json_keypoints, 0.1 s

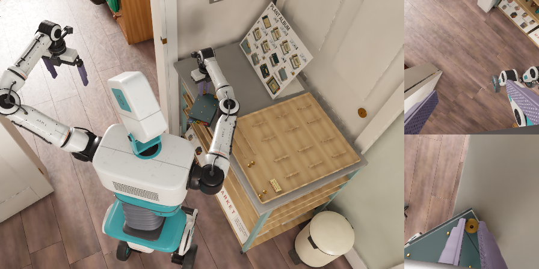R 617 -77 57, 0 0 -100, 72 -70 0, 24. L 324 432 313, 0 0 -100, 0 -100 0, 128. Base. Camera -485 -298 1476, 51 10 -85, 26 -97 4
{"right": {"points": [616.9, -77.1, 176.7, 601.5, -61.5, 56.7, 632.9, -92.0, 56.7]}, "left": {"points": [323.9, 432.1, 432.7, 323.9, 358.1, 312.7, 324.0, 506.1, 312.7]}, "base": [0.0, 0.0, 0.000]}

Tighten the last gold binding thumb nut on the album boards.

{"right": {"points": [617.0, -77.3, 174.6, 605.4, -65.1, 54.7, 629.1, -88.6, 54.6]}, "left": {"points": [323.9, 432.1, 432.7, 324.0, 358.1, 312.7, 324.0, 506.1, 312.6]}, "base": [0.1, 0.1, 0.000]}
